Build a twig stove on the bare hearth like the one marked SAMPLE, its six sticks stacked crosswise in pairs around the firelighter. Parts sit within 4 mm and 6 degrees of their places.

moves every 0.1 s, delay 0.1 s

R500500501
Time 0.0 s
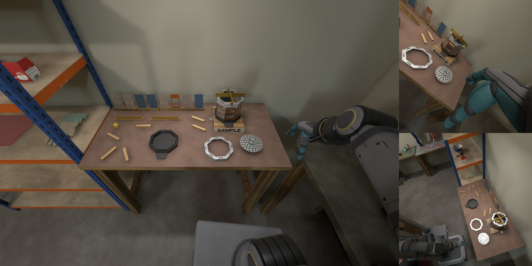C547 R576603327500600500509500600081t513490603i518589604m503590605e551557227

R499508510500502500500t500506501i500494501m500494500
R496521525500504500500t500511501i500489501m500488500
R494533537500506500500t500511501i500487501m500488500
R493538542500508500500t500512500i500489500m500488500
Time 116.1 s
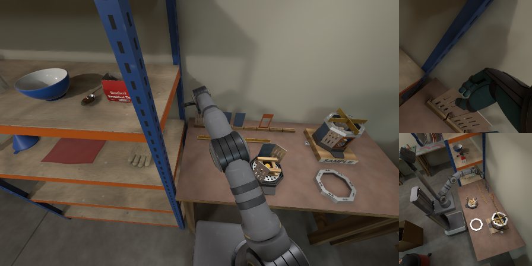C547 R501641414500600509507491599011t513527604i518549605m504551605e519586308

Rt500503500i500496500m500495500
Rt500504500i500496500m500495500
Ri500496500m500495500
Rt500504500i500496500
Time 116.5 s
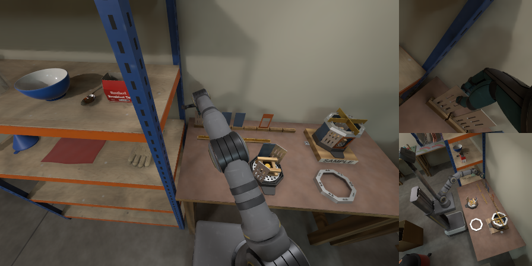C547 R501643414500600510507490599001t513531604i518545605m504544605e519586308

Rt500501500m500499500
Rt500504499i499498499m500499499
Rt501508497i499496498m500498498
Rt501511496i499495497m500497498
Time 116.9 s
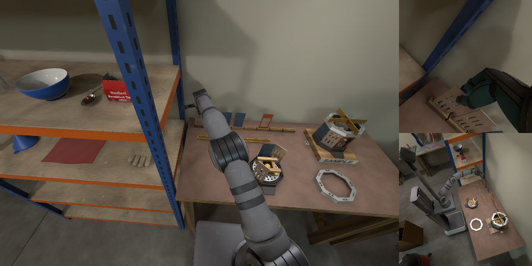C547 R501643414500600510507490599000t513531605i518543605m504544605e519586308

hold
Ri499493497m500496498
R501497500i499494498
R501490500t501508497
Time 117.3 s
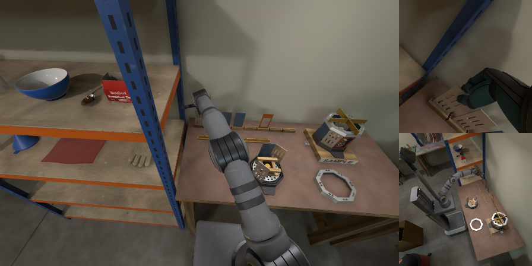C547 R501643414500600510507490599000t513533604i517543605m504543605e519586308

R501481498t501507498i500495498m500497499
R501473490500497500500
R502468479500495500500t500506498
R503471463500491500500i500496499
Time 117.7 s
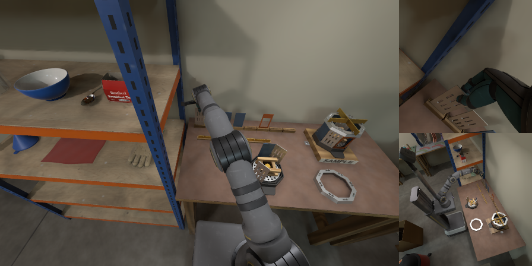C547 R501636412500600510505490599000t513532604i518543605m504543605e520583306

R504478449499488500500
R508484440499487500500
R514486439499486500500
R525486443499486500500
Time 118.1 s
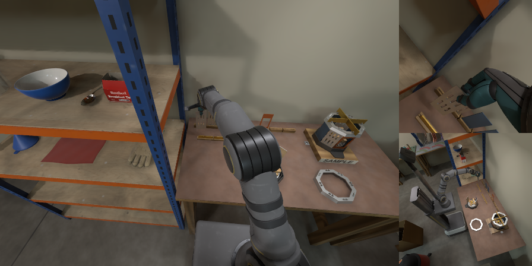C547 R503628394499599510491490599000t513532604i518543605m504543605e524565292

R535486450498486500500
R545486457498487499500
R550485463499487499500m500498499
R554485468499486500500
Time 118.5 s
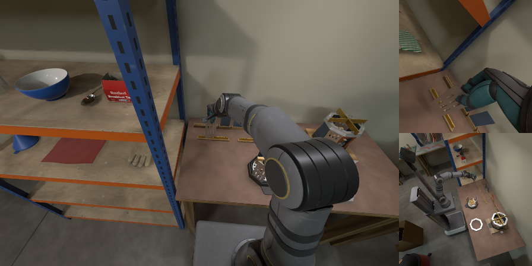C547 R516623376498600509474491596000t513532604i518543605m504543605e537554276

R557486472499486500500
R559488476499486500500
R560490477499486500500
R560495478499486500500
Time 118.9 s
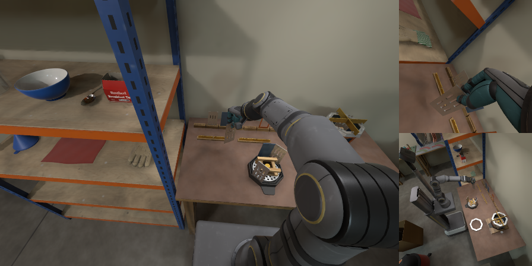C547 R536618365497600508457491590000t513532604i518543605m503543605e543551265

R559503479499486500500
R555518481499486500500
R548530484499487500500
R533537489499490500500
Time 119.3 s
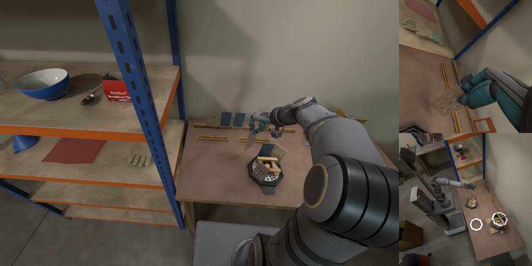C547 R557621357495600507442492581000t513532604i518543605m503543605e546551266

R518536494499493500500
R507528497
R503518499
R501509500
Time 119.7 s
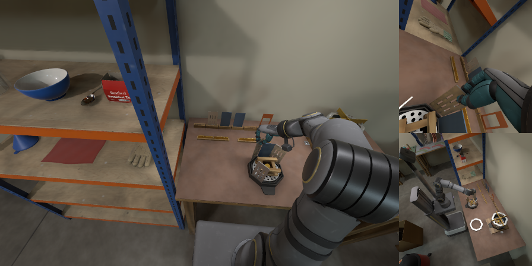C547 R564633354495600506435492576000t513532604i518543605m503543605e550553273

hold
hold
R500499500
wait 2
R501500500501499501500
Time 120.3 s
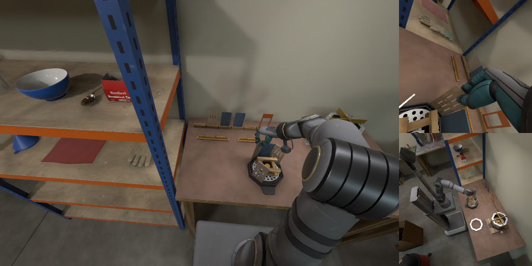C547 R564635354495600506435492576000t513532604i518543605m503543605e550554274

R501500499
R502501498501499502500
R502501497501499502500
R503501497
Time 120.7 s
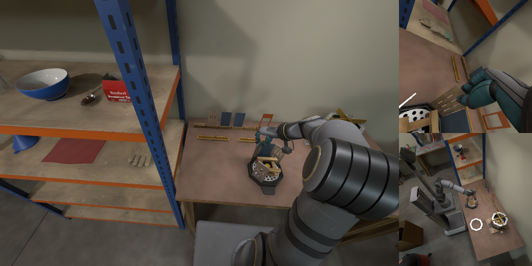C547 R564635354493600507435490575000t513532604i518543605m503543605e551554275

R502501498
R501502499500499501500
R500505500
R501506500
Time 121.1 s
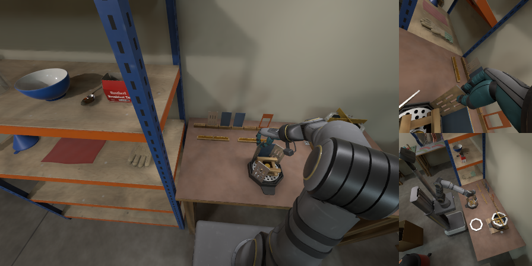C547 R564636353492599507434489574000t513532604i518543605m503543605e551554275

R501506500
R500506500
R500506500
R500506500
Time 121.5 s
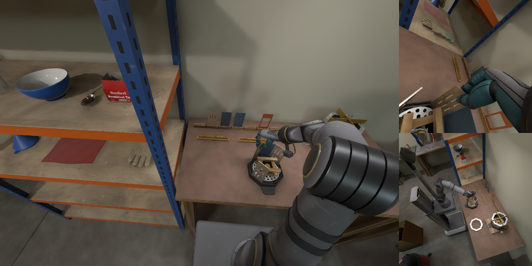C547 R564638353491599507434489574000t513532604i518543605m503543605e552554276

R500506500
R500506500
R501506501
R501504501
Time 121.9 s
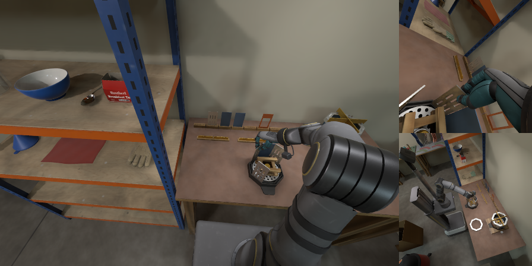C547 R564640353491599507434489574000t513532604i518543605m503543605e552555277

hold
hold
R500499500t500505499i499497499
Rt500502500i500499500m500499500
R500498500t500499500i500501500m500501500
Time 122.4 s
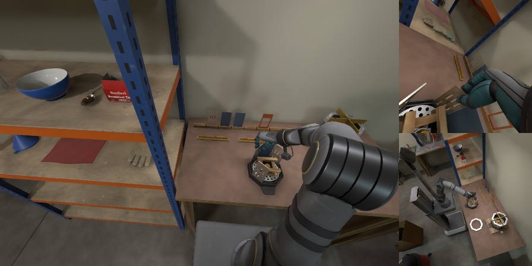C547 R564641353491599507434489574000t513532604i518543606m503543605e552555277

R501496500i500501500m500502500
R501491500t500498500i500502500m500502500
R500485501500501500500t500498500i500503500m500503500
R498479505500502500500t500494500i500507500m500507500
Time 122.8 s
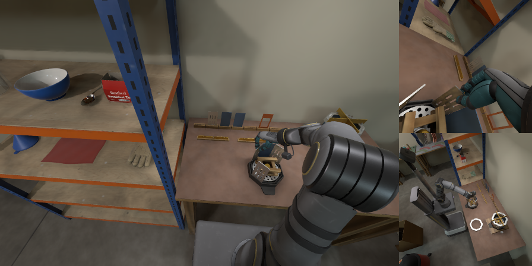C547 R564640353491599507434489574002t513531605i518545606m503545605e552555277

R494476511500505500500t500493500i500510500m500510500
R488480526500511500500t500495500
R481486540500517499500
R476493550500520499500
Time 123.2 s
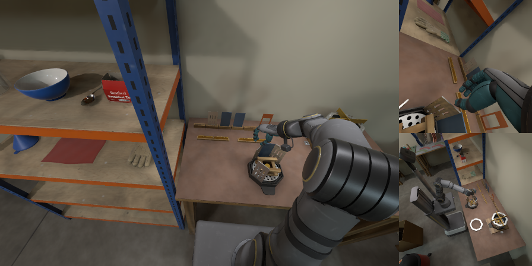C547 R562632357492599508439489578017t512524605i518554606m503554605e550554274

R474497553500521499500
R473499554500522500500
R473500554500522500500e482512528
R473500554500522499500
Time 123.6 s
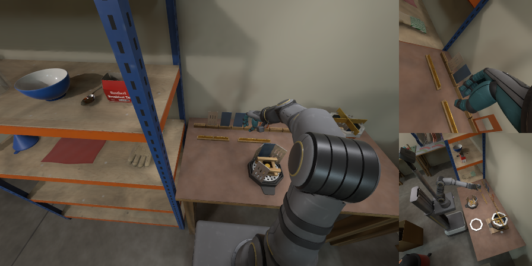C547 R553630376495600508461491592019t512524605i518555606m503556606e547556281

R474500555500522499500
R474500555501523499500
R475503553501522499500
R477510547501518499500
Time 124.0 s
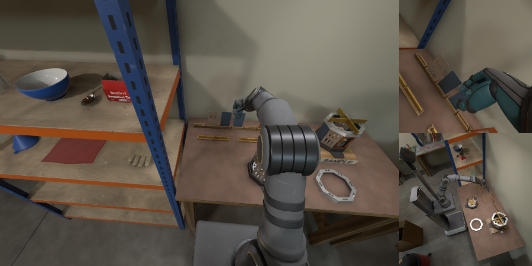C547 R544630396498600508489492599019t512524605i518555606m503556606e538563293

R481517538501513499500
R489515523501508499500
hold
hold
